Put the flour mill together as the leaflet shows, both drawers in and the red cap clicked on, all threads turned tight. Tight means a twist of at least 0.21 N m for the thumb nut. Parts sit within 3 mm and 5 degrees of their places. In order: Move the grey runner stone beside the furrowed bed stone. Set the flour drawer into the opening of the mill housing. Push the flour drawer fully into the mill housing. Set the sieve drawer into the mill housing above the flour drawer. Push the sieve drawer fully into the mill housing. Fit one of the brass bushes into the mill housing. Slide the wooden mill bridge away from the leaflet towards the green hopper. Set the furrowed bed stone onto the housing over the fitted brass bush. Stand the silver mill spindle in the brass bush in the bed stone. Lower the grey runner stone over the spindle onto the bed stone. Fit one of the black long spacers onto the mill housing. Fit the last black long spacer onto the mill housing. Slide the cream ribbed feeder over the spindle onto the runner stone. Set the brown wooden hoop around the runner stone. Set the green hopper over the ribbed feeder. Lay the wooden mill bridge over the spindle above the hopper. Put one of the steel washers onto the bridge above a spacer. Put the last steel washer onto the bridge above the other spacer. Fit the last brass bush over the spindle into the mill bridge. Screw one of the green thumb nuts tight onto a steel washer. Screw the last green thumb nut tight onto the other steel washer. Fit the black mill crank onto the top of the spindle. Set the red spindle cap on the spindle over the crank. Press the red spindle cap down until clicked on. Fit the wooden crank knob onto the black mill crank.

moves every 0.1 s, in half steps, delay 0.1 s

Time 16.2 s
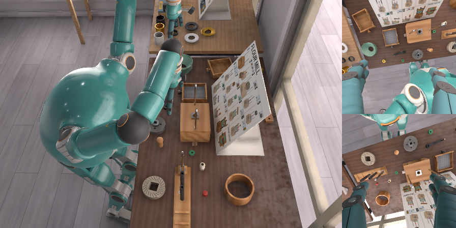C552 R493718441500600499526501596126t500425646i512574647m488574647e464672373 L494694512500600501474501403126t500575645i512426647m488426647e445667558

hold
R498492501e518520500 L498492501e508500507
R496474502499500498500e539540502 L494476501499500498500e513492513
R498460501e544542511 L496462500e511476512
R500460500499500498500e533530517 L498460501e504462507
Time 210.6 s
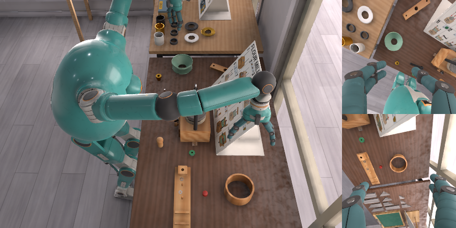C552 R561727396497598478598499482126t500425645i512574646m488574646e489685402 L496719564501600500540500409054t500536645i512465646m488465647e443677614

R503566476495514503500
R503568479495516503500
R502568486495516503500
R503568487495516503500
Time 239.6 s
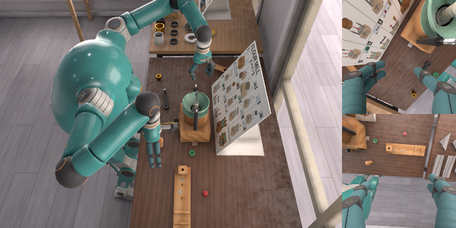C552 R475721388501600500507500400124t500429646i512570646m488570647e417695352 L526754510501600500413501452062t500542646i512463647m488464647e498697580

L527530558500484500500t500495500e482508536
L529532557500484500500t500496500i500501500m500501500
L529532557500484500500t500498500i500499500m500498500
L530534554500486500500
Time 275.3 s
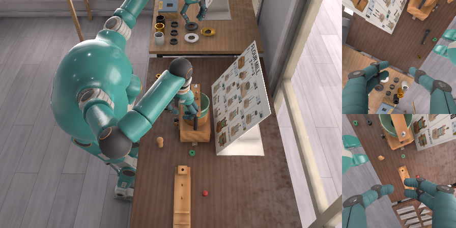C552 R500720422500600501594500465019t500481629i512517631m488517630e451678366 L517707556502600500408502461043t500530645i512471646m488471646e471681606

B499500500
B492497500
B480491501
B467484503
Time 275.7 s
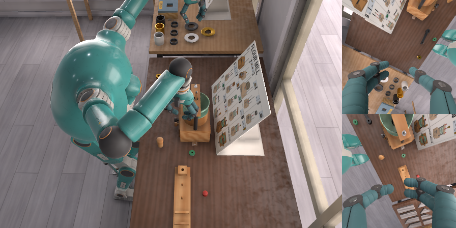C552 R499720421500600500594500465019t500481629i512517631m488517630e450678366 L516708556501600500408501461043t500530645i512471646m488471646e469681606

B456479504
B449476504
B447476504
B451478504
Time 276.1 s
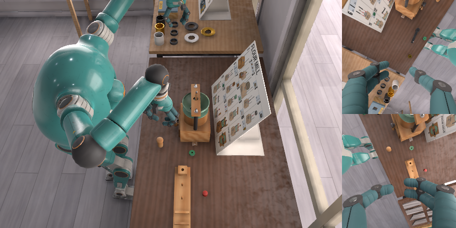C552 R478720414500600500594500466019t500481629i512517631m488517630e433678359 L494707548501600500408502460043t500530645i512471646m488471646e450681599

B459481503
B471486502
B484493501
L508504503
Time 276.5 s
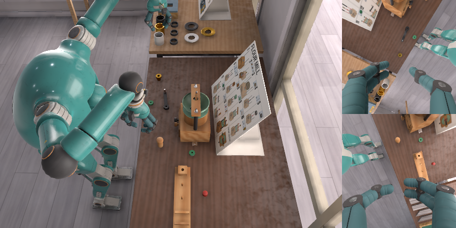C552 R461720407501600501594500467019t500481629i512517631m488517630e416678352 L476706542502600501409502459043t500530645i512471646m488471646e430681592

hold
hold
hold
hold
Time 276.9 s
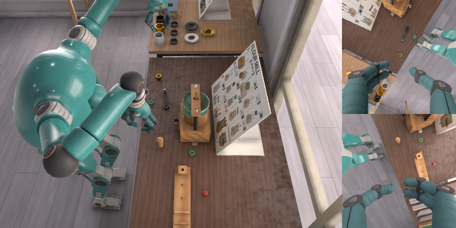C552 R463720408500600500594500467019t500481629i512517631m488517630e415678351 L477707543501600500409501459043t500530645i512471646m488471646e429681592

hold
hold
hold
hold
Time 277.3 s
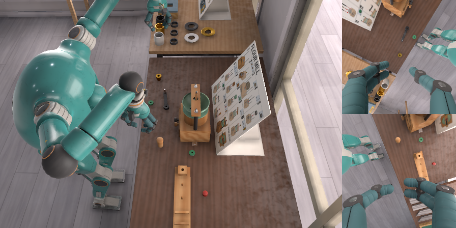C552 R462720408500600500594500467019t500481629i512517631m488517630e415678351 L477707543502600500409502459043t500530645i512471646m488471646e429681592

hold
L497518504
L496540509
L494564514500498500500
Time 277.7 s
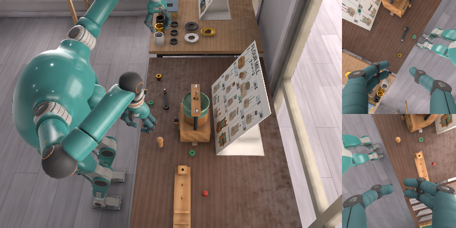C552 R462720408500600501594500467019t500481629i512517631m488517630e415678351 L476710543501600501409502459043t500530645i512471646m488471646e429681592

L492582515
L491594513500496500500
L491598513500496500500
L492598515498496501500
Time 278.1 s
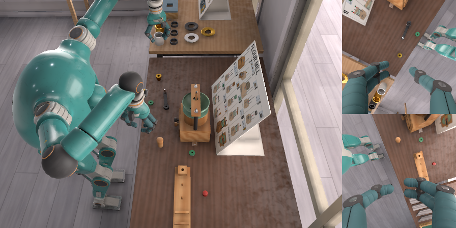C552 R462720408500600501594500467019t500481629i512517631m488517630e415678351 L475725546502600501409502458043t500530645i512471646m488471646e424687598

L494598514498494501500e478518518
L493598513
L493598513500496500500
L492600515500496500500
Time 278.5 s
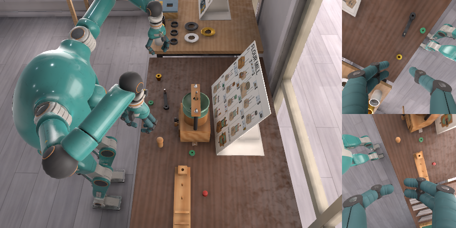C552 R462720408500600501594500467019t500481629i512517631m488517630e415678351 L473750549501600501411501455043t500530645i512471646m488471646e420692602

L492598515499496498500
L491598513499496498500
L493594513500496500500
L495584512500496500500
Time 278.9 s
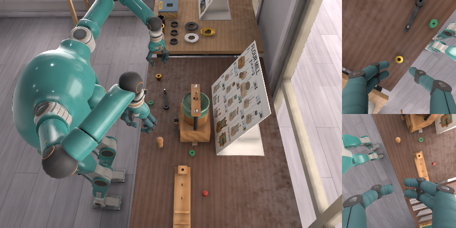C552 R462720408500600501594500467019t500481629i512517631m488517630e415678351 L471772552501600501412501452043t500530645i512471646m488471646e419697604

L495570512
L495550507
L497532504e505502497
L499516503
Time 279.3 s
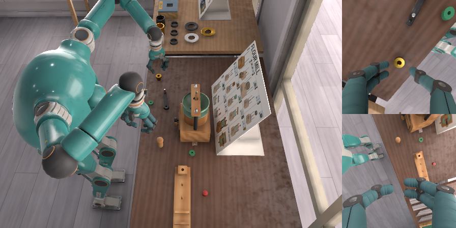C552 R462720408500600500594500467019t500481629i512517631m488517630e415678351 L470785554501600501413501451043t500530645i512471646m488471646e420702605

L500504500
hold
hold
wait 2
L500516500
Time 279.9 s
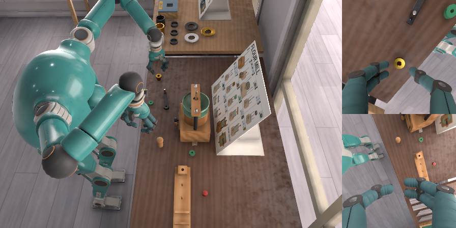C552 R462720408500600500594500467019t500481629i512517631m488517630e415678351 L470786554501600501413501451043t500530645i512471646m488471646e421701604

L497532499499498503500
L497540499
L498538501
L498532501
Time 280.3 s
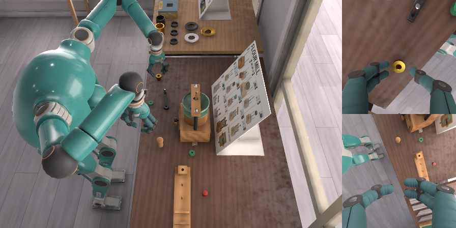C552 R462720408500600500594500467019t500481629i512517631m488517630e415678351 L470793554500600500413500450043t500530645i512471646m488471646e423703604

L500520500
L500510500
hold
hold
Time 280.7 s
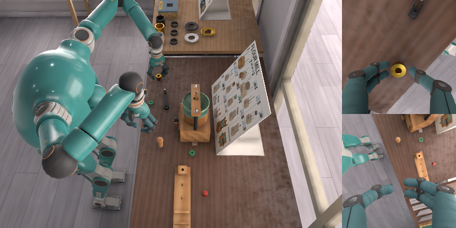C552 R462720408500600500594500467019t500481629i512517631m488517630e415678351 L470797554500600500413500450043t500530645i512471646m488471646e424706603

Lt500496500i500503500m500504500
Lt500489500i500511500m500511500
Lt500489500m500511500
Lt500497500i500502500m500502500
Lt500490497i500507498m500507498
